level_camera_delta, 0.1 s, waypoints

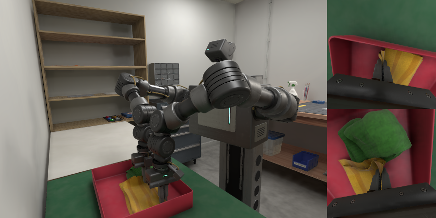R -88 431 737, 0 100 0, 90 0 44, 5. L -14 431 593, 0 100 0, -90 0 -44, 2. Base. Camera 461, -1 17 99, 100 3 0

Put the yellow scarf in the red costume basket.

R504500503500500500510 L504500502500500501513 B500500500
